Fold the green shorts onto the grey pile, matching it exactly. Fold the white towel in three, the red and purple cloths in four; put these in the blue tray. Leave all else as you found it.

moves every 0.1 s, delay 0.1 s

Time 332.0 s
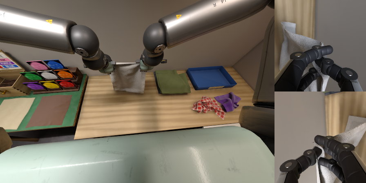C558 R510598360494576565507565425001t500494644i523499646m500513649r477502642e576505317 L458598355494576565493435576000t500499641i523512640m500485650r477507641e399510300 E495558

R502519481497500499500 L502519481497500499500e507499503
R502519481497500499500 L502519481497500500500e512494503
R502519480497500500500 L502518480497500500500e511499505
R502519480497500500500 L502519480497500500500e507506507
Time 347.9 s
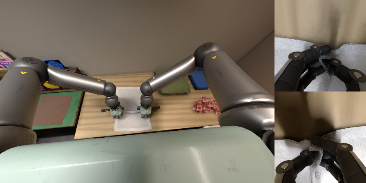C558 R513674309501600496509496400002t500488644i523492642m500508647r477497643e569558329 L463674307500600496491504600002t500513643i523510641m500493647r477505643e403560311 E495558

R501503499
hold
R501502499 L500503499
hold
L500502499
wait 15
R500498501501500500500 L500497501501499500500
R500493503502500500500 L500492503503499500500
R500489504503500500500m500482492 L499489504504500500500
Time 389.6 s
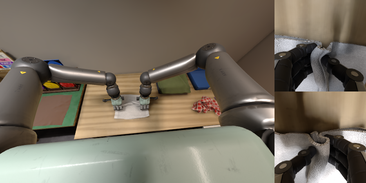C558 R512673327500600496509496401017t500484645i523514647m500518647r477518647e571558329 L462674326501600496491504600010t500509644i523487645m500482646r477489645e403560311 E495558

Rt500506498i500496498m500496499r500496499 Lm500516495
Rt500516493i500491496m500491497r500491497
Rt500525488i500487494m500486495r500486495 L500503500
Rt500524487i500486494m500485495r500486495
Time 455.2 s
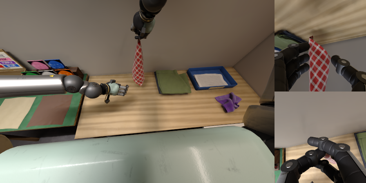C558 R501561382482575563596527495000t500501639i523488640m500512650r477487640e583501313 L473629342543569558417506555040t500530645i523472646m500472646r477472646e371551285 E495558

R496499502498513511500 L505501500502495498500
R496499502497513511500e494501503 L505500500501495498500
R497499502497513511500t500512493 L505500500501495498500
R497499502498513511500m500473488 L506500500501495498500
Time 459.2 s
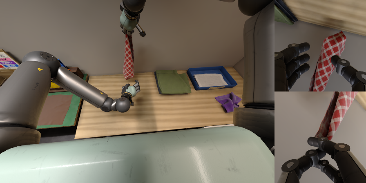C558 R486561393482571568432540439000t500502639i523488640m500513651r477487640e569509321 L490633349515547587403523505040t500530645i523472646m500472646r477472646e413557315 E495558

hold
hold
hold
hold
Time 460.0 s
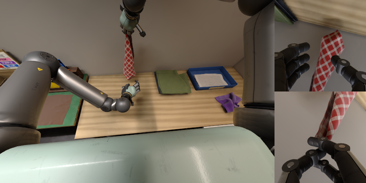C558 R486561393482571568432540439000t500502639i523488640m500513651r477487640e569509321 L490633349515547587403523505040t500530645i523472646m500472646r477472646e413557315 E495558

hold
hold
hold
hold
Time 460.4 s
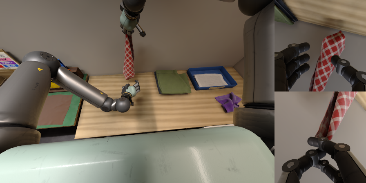C558 R486561393482571568432540439000t500502639i523488640m500513651r477487640e569509321 L490633349515547587403523505040t500530645i523472646m500472646r477472646e413557315 E495558

hold
R501499498500499500500 L499500498500501500500
R503499496500493500500 L493500496500505501500
R505499494500487500500 L487499495499509502500e470497490
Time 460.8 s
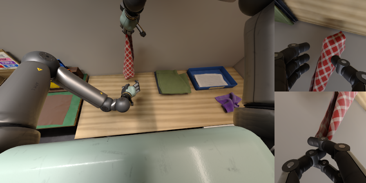C558 R487561392479571567434540436000t500502639i523488640m500513651r477487640e571509320 L489633349518547586403522508040t500530645i523472646m500472646r477472646e412556315 E495558

R507499493500483500500 L484499494499511502500e457504481
R506499492500482501500 L483500493499511502500e451509475
R506499493500483501500 L483500493499511502500e450507470
R506498493500483500500 L483499495499511501500e453501468
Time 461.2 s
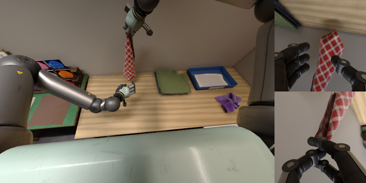C558 R489561389463571560452540422000t500502639i523488640m500513651r477487640e584513319 L482633347529549582405519523040t500530645i523472646m500472646r477472646e393557305 E495558

R506499493500482500500 L484499495499511501500e458497467
R506500494500482500500 L484499494499511502500e464494469
R506500494500483501500 L484500494498511502500e468493470
R506499494500483501500 L485499495498511502500e471493469
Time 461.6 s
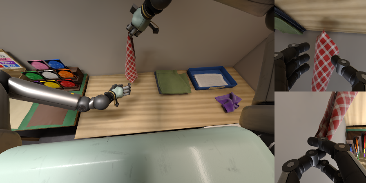C558 R491561387448571548474541412000t500502639i523488640m500513651r477487640e593517317 L475632345541552575409517538040t500530645i523472646m500472646r477472646e377556292 E495558

R506499494500483500500 L484500495499511502500e474494469
R506498494500482500500 L484499496499511502500e478495471
R505499493500482500500 L484499496499511502500e482495474
R506500494500483500500 L483499496498511502500e483496473
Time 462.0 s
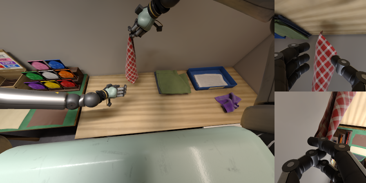C558 R493561384438571533498541409000t500502639i523488640m500513651r477487640e598520316 L468633343551554567416515552040t500530645i523472646m500472646r477472646e366554279 E495558

R506499494500483501500 L484499495498511502500e485497474
R506499494500483501500 L485499496499511502500e489499478
R506499493500483500500 L490499502501511501500e493501486
R505500492500483500500 L495500507502512501500e498504495
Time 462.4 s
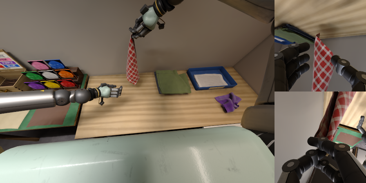C558 R495561382431570516521541411000t500502639i523488640m500513651r477487640e599520316 L462633342560556557425514565040t500530645i523472646m500472646r477472646e361554269 E495558

R504499492500483500500 L498500510503512500500
R504500492500483499500 L498499510503511500500
R504499492500482499500t500513492 L498499510503512500500
R504499491500482500500t500515491 L498499510503512500500
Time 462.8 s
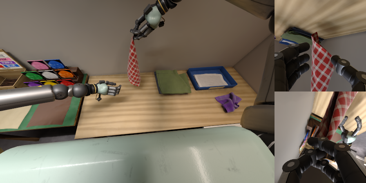C558 R497561378429571498543541420000t500502640i523488640m500514651r477487640e594518317 L461633347569554547438511578040t500530645i523472646m500472646r477472646e362554270 E495558

R504499491500483500500t500516491 L498499510503511500500
R504499492500483500500 L498499510503511500500
R504499492500483500500 L498499509503512500500
R504499491500483500500 L497499510503512500500
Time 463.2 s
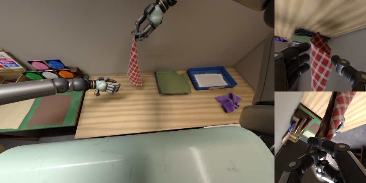C558 R498561375432571480562541433000t500504640i523488640m500515652r477487640e586513318 L460633351577553537453507588040t500530645i523472646m500472646r477472646e364553274 E495558

R503499491500482500500 L498499510503511500500
R503499491500482500500 L498500510503511500500
R504499491500483500500 L498500509503512500500
R504498491500483500500 L498499510502512500500
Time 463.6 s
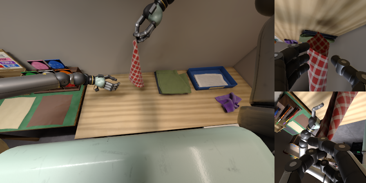C558 R500561371440570463578541452000t500503640i523488640m500515652r477487640e575507319 L459633355582551525469503595040t500530645i523472646m500472646r477472646e367553279 E495558

R504499491500483500500 L499499510502511500500
R504499492500484500500 L499499509503510500500
R503499494500490500500 L499499505502507500500
R501499496500496500500
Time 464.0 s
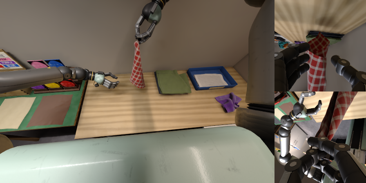C558 R501561368449570451586541469000t500504640i523488640m500515652r477487640e565504318 L458633359585550515483500599040t500530645i523472646m500472646r477472646e371552285 E495558

hold
hold
hold
hold
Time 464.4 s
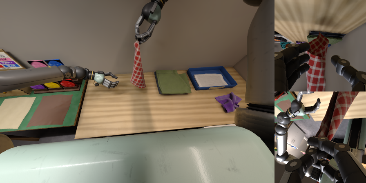C558 R501561368449570450586541470000t500503641i523488640m500515652r477487640e564504319 L458633359585550514483500599040t500530645i523472646m500472646r477472646e371552286 E495558

R502500499 L501500500
R502500499
hold
hold
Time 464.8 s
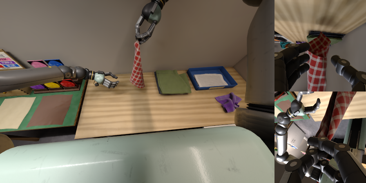C558 R501561368449570450586541470000t500504640i523488640m500516652r477487640e564504318 L458633359585550514483500599040t500530645i523472646m500472646r477472646e372552286 E495558

hold
hold
hold
hold
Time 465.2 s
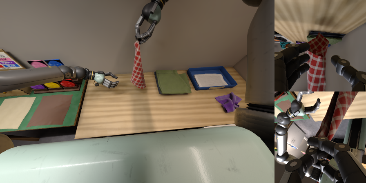C558 R501561368449570450586541470000t500503641i523488640m500515652r477487640e564504318 L458633359585550514483500599040t500530645i523472646m500472646r477472646e372552286 E495558

hold
hold
hold
hold
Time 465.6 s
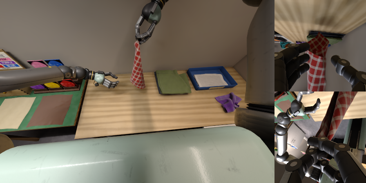C558 R501561368449570450586541470000t500504641i523488640m500516652r477487640e564504318 L458633359585550514483500599040t500530645i523472646m500472646r477472646e372552286 E495558

hold
hold
hold
hold
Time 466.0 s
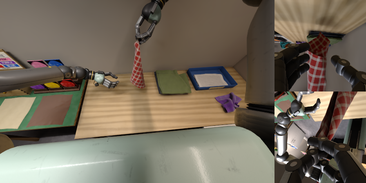C558 R501561368449570450586541470000t500504640i523488640m500516652r477487640e564504318 L458633359585550514483500599040t500530645i523472646m500472646r477472646e372552286 E495558

hold
hold
L507498502500503499500t500502500i500498500m500498500r500498500
L513497504500506499500t500506500i500494500m500494500r500494500
L516497505500508499500t500509500i500491500m500491500r500491500
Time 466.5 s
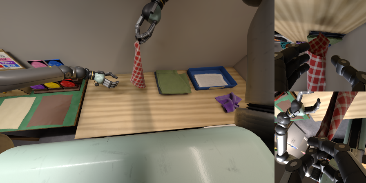C558 R501561368449570450586541470000t500503641i523488640m500516652r477487640e564504319 L460632360586549512486500599042t500530645i523471646m500471646r477471646e374553289 E495558

L516497505500508499500t500510500i500491500m500491500r500491500
L516497505501508499500t500507500
L516497505501508499500r500496500
L516497505500507500500
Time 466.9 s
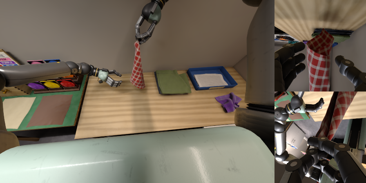C558 R501561368449570450586541470000t500504640i523488640m500516652r477487640e564504318 L466632362588548502498500600059t500539645i523462646m500462646r477462646e381553296 E495558

L515497505500507500500
L515497505500508499500
L515498505500507499500
L516498502500504500500
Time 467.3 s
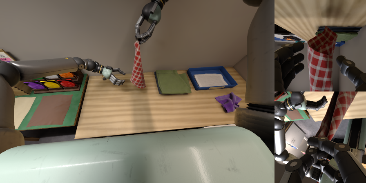C558 R501561368449570450586541470000t500503641i523488640m500516652r477487640e564504318 L473631365588547491510500600061t500540645i523462646m500462646r477461646e389554302 E495558

L516498499
L515499497
L515499496
L516499496
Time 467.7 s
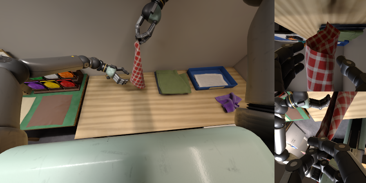C558 R501561368449570450586541470000t500504641i523488640m500516652r477487640e564504318 L479631365587547489512500599061t500540645i523462646m500462646r477461646e391554304 E495558

L516499497e509501507
L515499498e509500506
L515499498
L516499497
